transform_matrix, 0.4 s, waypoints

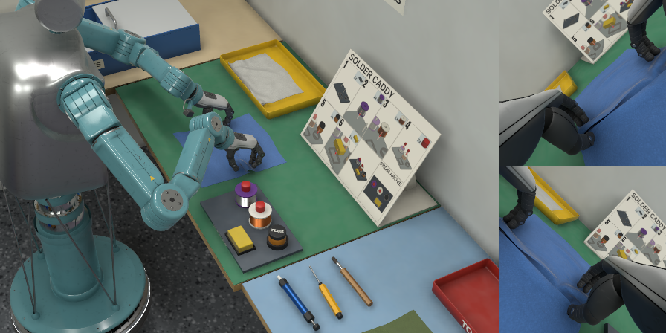R 486 -282 16, 5 0 -100, 100 -6 5, 34, tips 15 22 124, 21 70 125, 4 71 125. L 495 -92 15, 6 0 -100, -100 5 -6, 21, tips 16 -32 122, 21 -66 124, 4 -71 125. Base. Camera -249 -1717 1475, 34 66 -67, 88 -47 0
right matrix: 0.060 0.997 0.053 0.486 0.998 -0.060 -0.001 -0.282 0.002 0.053 -0.999 0.016; gripper: 0.034; thumb: 0.015 0.022 0.124; index: 0.021 0.070 0.125; middle: 0.004 0.071 0.125
left matrix: -0.054 -0.997 0.058 0.495 -0.999 0.054 -0.003 -0.092 -0.001 -0.058 -0.998 0.015; gripper: 0.021; thumb: 0.016 -0.032 0.122; index: 0.021 -0.066 0.124; middle: 0.004 -0.071 0.125
base: 0.000 0.000 0.000

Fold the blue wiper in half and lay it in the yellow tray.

right matrix: 0.061 0.996 0.058 0.483 0.998 -0.061 -0.002 -0.282 0.002 0.058 -0.998 0.015; gripper: 0.022; thumb: 0.015 0.026 0.124; index: 0.021 0.062 0.125; middle: 0.004 0.063 0.125
left matrix: -0.054 -0.997 0.060 0.493 -0.999 0.054 -0.003 -0.092 0.000 -0.060 -0.998 0.015; gripper: 0.008; thumb: 0.016 -0.040 0.121; index: 0.021 -0.059 0.123; middle: 0.004 -0.064 0.124
